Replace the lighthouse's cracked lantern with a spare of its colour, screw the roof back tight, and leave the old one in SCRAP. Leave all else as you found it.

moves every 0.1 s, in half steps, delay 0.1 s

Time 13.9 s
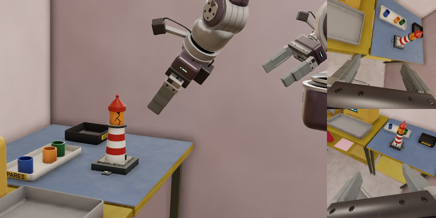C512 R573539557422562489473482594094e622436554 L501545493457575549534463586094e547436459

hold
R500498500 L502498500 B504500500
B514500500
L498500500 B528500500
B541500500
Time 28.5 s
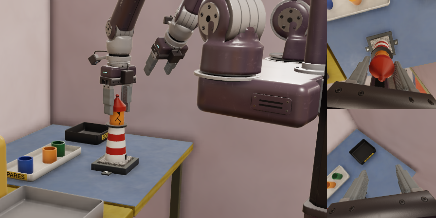C512 R496550625465577554584500554065e549447577 L470575579500600500563500577050e496467538

L502498498502402500490
L502498498502392500490
L500498498502392500490
L502498498500390500500
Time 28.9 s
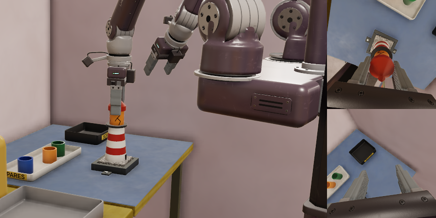C512 R496550625465577554584500554065e549447577 L470575579500600500497500600050e496467538

L502498498500390500500
L502498498502392500500
L502498498502390500500
L502498498502390500500
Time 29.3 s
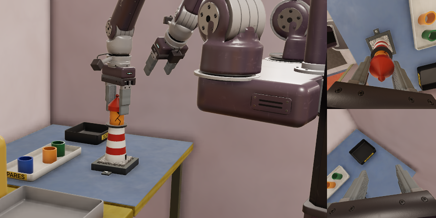C512 R496550625465577554584500554065e549447577 L470574579500600500418500558050e496467538

L502498498502392500500
L502498498502392500500
L502498498502392500500
L502498498502390500500
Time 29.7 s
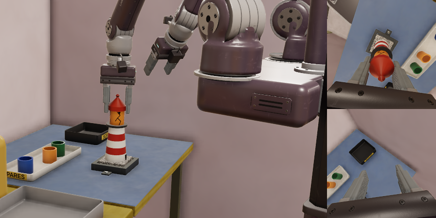C512 R496550625465577554584500554065e549447577 L470574579500600500402500481050e496467538

L502498498502390500500
L502496498502390500500
L502496498500390500500
L502496498502390500500
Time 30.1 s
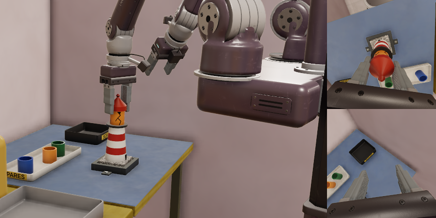C512 R496550625465577554584500554065e549447577 L470574579500600500438500421050e496467538

L502496498502390500500
L502496498502390500500
L502496498502392500500
L502496498502392500500
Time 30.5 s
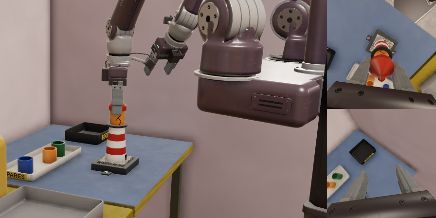C512 R496550625465577554584500554065e549447577 L470574579500600500525500403050e496467538

L502496498502390500500
L502496500500390500500
L502496500500390500500
L502496498502392500500
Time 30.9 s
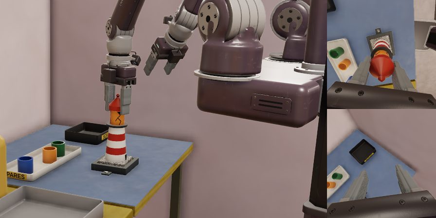C512 R496550625465577554584500554065e549447577 L470574579500600499582500443050e496467538

L502494498502390500500
L502494500502390500500
L502494500500398500500
L502494500500436500500
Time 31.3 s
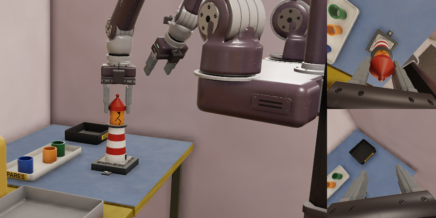C512 R496550625465577554584500554065e549447577 L470574579500600500596500528050e496467538

L502494498502476500500
hold
hold
L502494500500510500514
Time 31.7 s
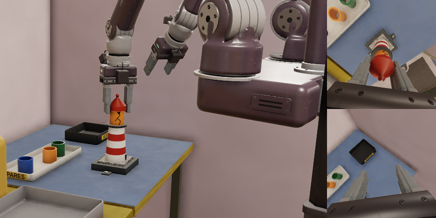C512 R496550625465577554584500554065e549447577 L470574579500600500592500538050e496467538

L502494500500526500500
L502494498500558502500
L501500496500590500500
L502500498500606500500
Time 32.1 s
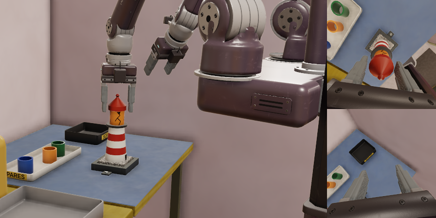C512 R497550624465577554584500554065e549447577 L470574579500600500600500498064e496467538

L500500498500608500500
L502500498500608500500
L502500498500610500500
L502498498500610502500
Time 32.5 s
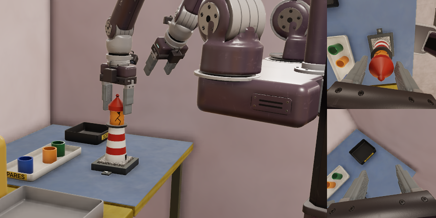C512 R496550625465577554584500554065e549447577 L470574579500600500568500427064e496467538

L502498498500608502500
L502498498498608500500
L502500498498608500500
L500500498500608500500
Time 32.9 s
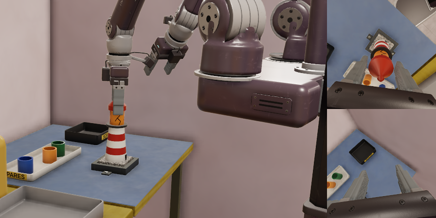C512 R496550625465577554584500554065e549447577 L470574579500600500494500400064e496467538

L502498498500608500500
L502498498500608502500
L502498498500608502500
L502498498498610500500
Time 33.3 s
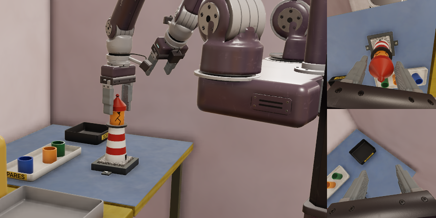C512 R496550625465577554584500554065e549447577 L470574579500600500431500428064e496467538

L500498498498608500500
L500500498500606500500
L502500498500608500500
L502498498500610502500
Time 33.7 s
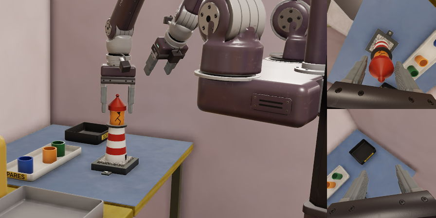C512 R496550625465577554584500554065e549447577 L470574579501600500401501511064e496467538

L502498498500608502500
L502498498500608502500
L502498498498608500500
L502498498498608500500
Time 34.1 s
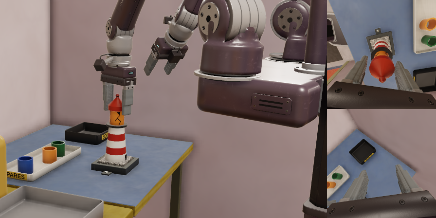C512 R497550625465577554584500554065e549447577 L470574579500600500439500579064e496467538

L500500498500608500500
L500500498500608502500
L502498498500608502500
L502498498500608500500
